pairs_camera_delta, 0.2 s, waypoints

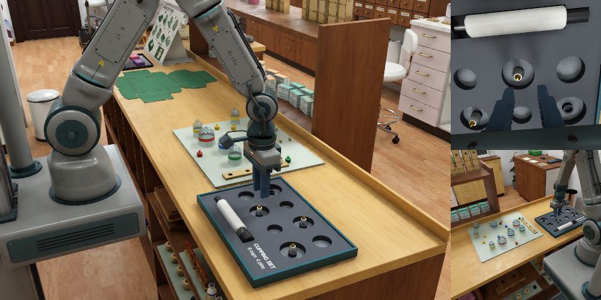R 88 97 1102, 3 90 44, -37 -40 84, 28. Base. Camera 649, -2 -90 -44

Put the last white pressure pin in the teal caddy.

position x=+12 y=-33 z=+29 rotation rx=-0.1 ry=-0.1 rz=+0.2 | base forward=+0 left=+0 turn_left=+0.0
